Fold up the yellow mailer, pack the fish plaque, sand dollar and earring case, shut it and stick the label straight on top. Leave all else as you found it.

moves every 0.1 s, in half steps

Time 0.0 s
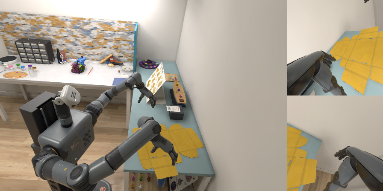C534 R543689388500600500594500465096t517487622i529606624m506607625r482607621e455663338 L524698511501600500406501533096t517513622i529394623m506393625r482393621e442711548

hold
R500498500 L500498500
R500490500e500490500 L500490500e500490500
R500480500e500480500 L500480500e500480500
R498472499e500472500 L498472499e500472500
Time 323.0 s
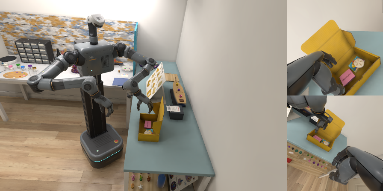C534 R454685464491600502597509479020t517528624i525565625m506565624r486566621e347647482 L520705499504600498403504524069t516496623i527410625m506410625r484410621e530651591

L463446505497536495500
L462448504497536495500
L462448504497536495500
L462446504497536495500
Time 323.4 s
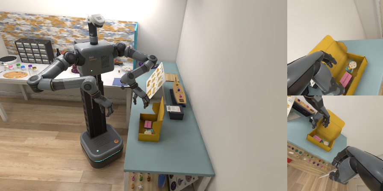C534 R455685464491600502597509479020t517528624i525565625m506565624r486566621e347647482 L511692500508599493415510552070t516496623i527410625m506410625r484410621e533646596

L462448507495536493500e510468519
L462448507495536493500
L463448505498536493500
L466452505497532495500
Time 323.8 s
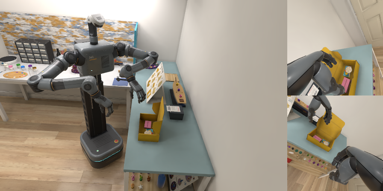C534 R455685465491600502597509479020t517528624i525565625m506565624r486566621e347647482 L503680502511599488434516573070t516496623i527410625m506410625r484410621e535639600

L479472503497520497500
L493490502
hold
hold
hold
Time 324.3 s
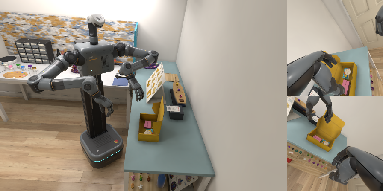C534 R455685464491600502597509479020t517528624i525565625m506565624r486566621e347647482 L501678502511598486438518576070t516496623i527410625m506410625r484410621e535637602

hold
hold
L500502503
hold
L500500500
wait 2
R500504500e500504500 L500504500e501500498
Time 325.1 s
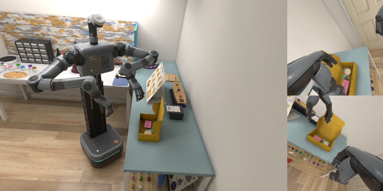C534 R455685464491600502597509479020t517528624i525565625m506565624r486566621e347647482 L501678502511598486438518576070t516496623i527410625m506410625r484410621e535638602

R500518500e500516500 L500518500e501512498
R500534500e500532500 L500534500e500530500
R500546500e499542502 L500544500e500542500
R500548500e499544502 L500548500e500546500
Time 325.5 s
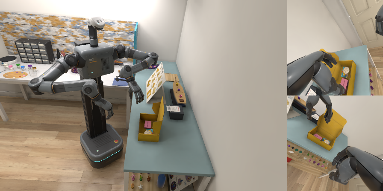C534 R455692465491600502597509479020t517528624i525565625m506565624r486566621e347654482 L501685502511598486438517576070t516496623i527410625m506410625r484410621e536643602

R500546500e500542500 L500546500e500546500
R500542500e500542500 L500542500e500544500
R500530500e501538498 L500532500e500536500
R500514500e501524498 L500516500e501522498
